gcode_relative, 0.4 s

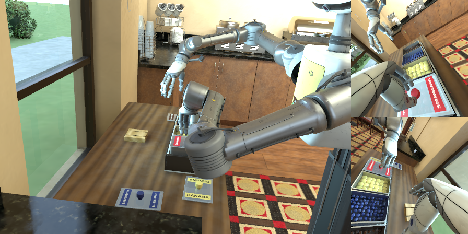R 581 -403 239, 0 0 -100, 49 87 0, 104, tips 8 -13 131, 24 112 135, 7 115 134, -11 115 130. L 491 -134 153, -2 -2 -100, -25 97 -2, 24, tips 15 -28 134, 24 -70 135, 7 -67 135, -12 -64 131. Base. Camera 482 989 660, 6 -93 -37, -99 -9 7

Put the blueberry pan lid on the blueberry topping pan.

T2 G91 G1 X-0.1 Y0.1 Z31.6 A0.0 B0.0 C0.0 S31.1
T2 M100 (thumb) -0.1 -1.2 0.0
T2 M100 (index) -0.2 -1.2 0.0
T2 M100 (middle) 0.0 -3.0 0.0
T2 M100 (ring) 0.0 -7.4 0.0
